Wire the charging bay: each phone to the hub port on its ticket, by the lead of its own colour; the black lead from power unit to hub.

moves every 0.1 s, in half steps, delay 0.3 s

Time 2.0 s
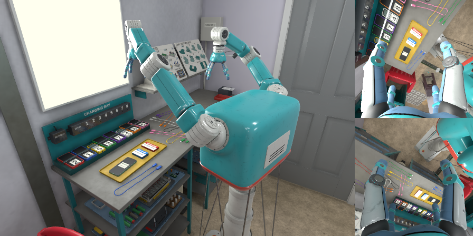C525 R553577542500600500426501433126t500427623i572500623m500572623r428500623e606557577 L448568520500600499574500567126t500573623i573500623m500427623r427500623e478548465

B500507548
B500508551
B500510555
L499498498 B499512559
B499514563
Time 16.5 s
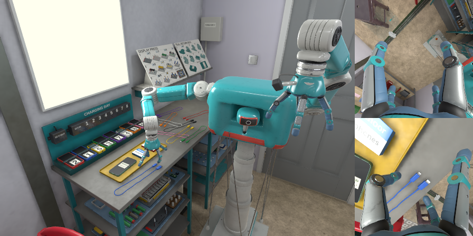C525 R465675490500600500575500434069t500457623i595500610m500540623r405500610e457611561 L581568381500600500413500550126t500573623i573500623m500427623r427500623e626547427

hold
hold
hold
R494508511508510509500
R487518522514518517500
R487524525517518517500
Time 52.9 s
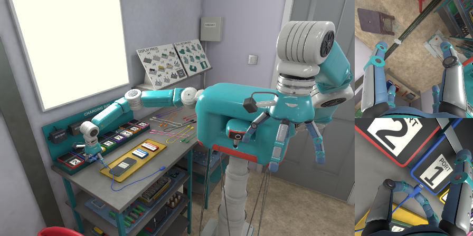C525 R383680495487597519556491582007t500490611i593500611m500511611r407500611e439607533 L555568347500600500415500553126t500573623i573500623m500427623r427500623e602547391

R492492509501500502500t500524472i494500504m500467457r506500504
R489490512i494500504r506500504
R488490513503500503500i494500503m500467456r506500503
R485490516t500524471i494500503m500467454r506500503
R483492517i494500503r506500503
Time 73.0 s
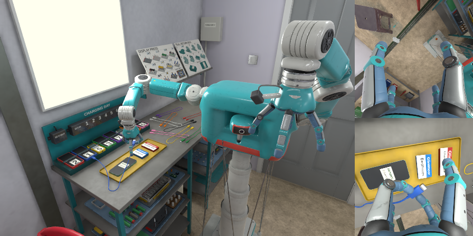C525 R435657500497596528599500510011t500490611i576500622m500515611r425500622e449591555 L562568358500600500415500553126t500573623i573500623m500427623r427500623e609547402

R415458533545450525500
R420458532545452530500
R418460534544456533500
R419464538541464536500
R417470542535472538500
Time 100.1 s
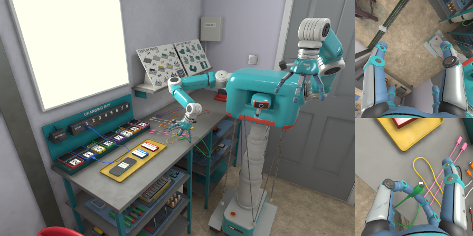C525 R501673549461590518540500591007t500490610i576500622m500511610r423500622e494607603 L608568435500600500416500555126t500573623i573500623m500427623r427500623e656547478

R499500493 L499502493 B537501540
B547502551
R499498496 B551502558
L501496502 B549504551
B542505536
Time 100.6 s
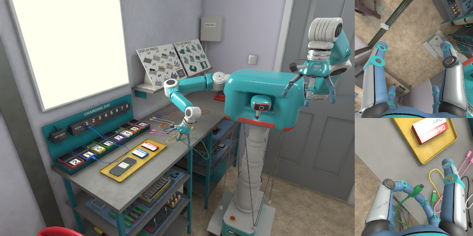C525 R498673528459590515533500594007t500490610i576500622m500511610r423500622e488607587 L613568423500600500412500548126t500573623i573500623m500427623r427500623e658547471

B528507515
R501496510 L499494508 B514508493
B512509474
B524507468
L499502490 B538506449
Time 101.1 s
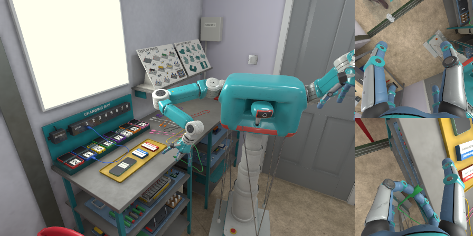C525 R496673485457590508516499599007t500490610i576500622m500511610r423500622e476607537 L629569402500600501405499531126t500573623i573500623m500427623r427500623e666547458

R495504485 B547504427
L486502493 B551503418
B549500421
B541497443
B527495466
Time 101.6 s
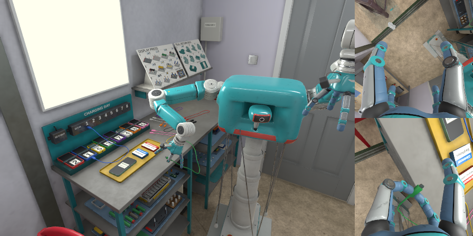C525 R484673484459590513528499596007t500490610i576500622m500511610r423500622e470607537 L605569385500600501410500543126t500573623i573500623m500427623r427500623e651547440

L504498502
R507494505 L512492511
hold
hold
hold
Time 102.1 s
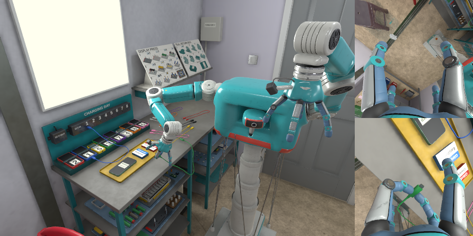C525 R472673491461590519542499591007t500490610i576500622m500511610r423500622e467607547 L577568375501600501417500556126t500573623i573500623m500427623r427500623e626547419

hold
hold
hold
hold
hold
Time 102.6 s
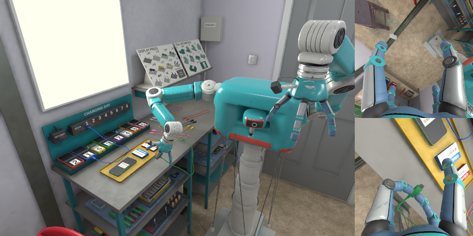C525 R473673490461590518541499591007t500490610i576500622m500511610r423500622e466607545 L579568375500600501417500555126t500573623i573500623m500427623r427500623e628547418

B500500500
hold
hold
L501496502
hold
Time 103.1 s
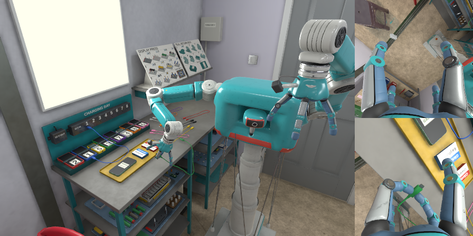C525 R473673490461590518541499591007t500490610i576500622m500511610r423500622e466607545 L579568375500600500417500555126t500573623i573500623m500427623r427500623e628547418

hold
hold
hold
hold
hold
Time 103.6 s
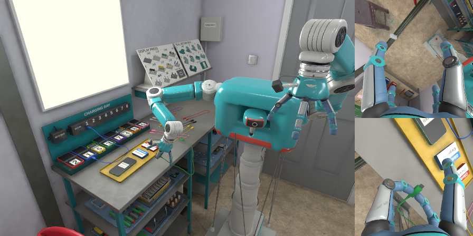C525 R473673490461590518541500591007t500490610i576500622m500511610r423500622e466607545 L579568375500600500417500555126t500573623i573500623m500427623r427500623e628547418

R487496509
R467496517500502500500
R446496526500506500500
R428496533500506500500
R415496539498506501500
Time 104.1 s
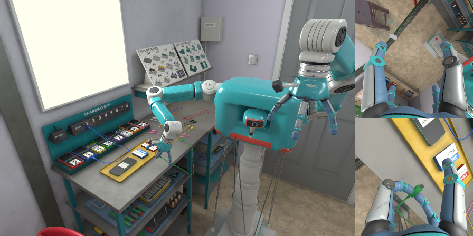C525 R471672491461590518541499591007t500490610i576500622m500511610r423500622e466607546 L579568375500600500417500555126t500573623i573500623m500427623r427500623e628547418

R412496542498508501500
R407496543500508500500
R407496543499508498500
R407494543498508501500
R407492543498506501500
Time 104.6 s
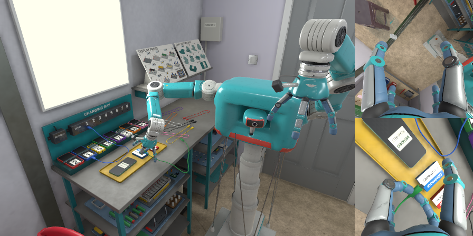C525 R449672501462590521547500588007t500490610i576500622m500511610r423500622e467602557 L579568376500600500417500555126t500573623i573500623m500427623r427500623e628547418

R415494539500506500500
R419496538500506500500
R432500532500504500500
R447502527
R466504522
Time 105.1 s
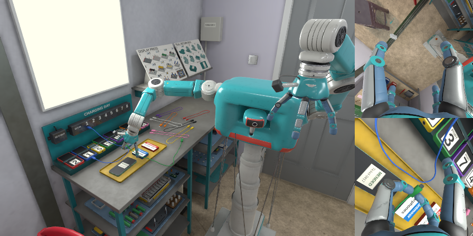C525 R424671512464590523553500585007t500490610i576500622m500511610r423500622e467599563 L579568376500600500417500555126t500573623i573500623m500427623r427500623e628547418

R479504515
hold
hold
R501498502
R501496502498502501500
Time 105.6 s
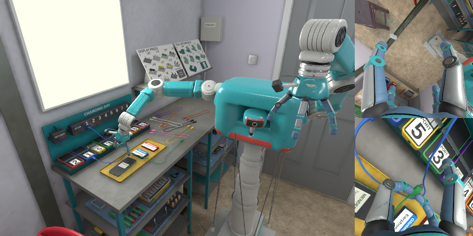C525 R413673517464590524554500584007t500490610i576500622m500511610r423500622e467600563 L579568376500600500417500555126t500573623i573500623m500427623r427500623e628547418

hold
R501496502500500500500
hold
R501498502
hold
hold
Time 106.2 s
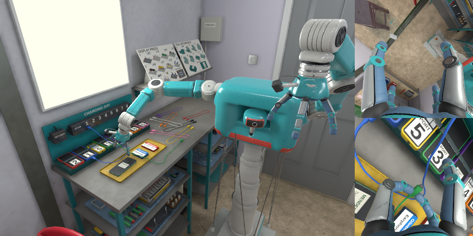C525 R413673517464590523555500584007t500490610i576500622m500511610r423500622e467600563 L579568376500600500417500555126t500573623i573500623m500427623r427500623e628547418

Ri506500496r493500496
Ri510500494r490500494
Ri511500494r489500493
Ri511500493r489500493
Ri511500492r490500493
Ri509500493r492500493
Ri509500493
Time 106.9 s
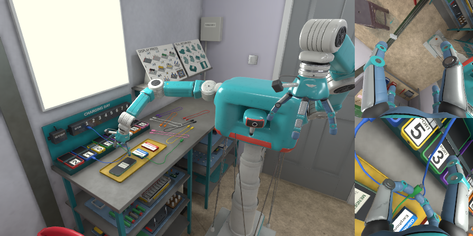C525 R413673517464590523555500584007t500490610i584500617m500511610r415500617e467600563 L579568376500600500417500555126t500573623i573500623m500427623r427500623e628547418

Rr496500496
hold
hold
R491508508495500491500
R479518515492502481500
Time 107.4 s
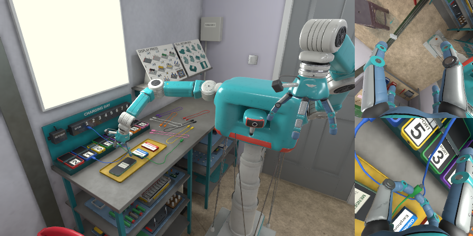C525 R413673517464590523555500584007t500490610i598500607m500511610r406500611e467600563 L579568376500600500417500555126t500573623i573500623m500427623r427500623e628547418

R470526523489502472500
R466530524488502471500
R470520520492502481500
R480508517495502491500
R489498509497500497500
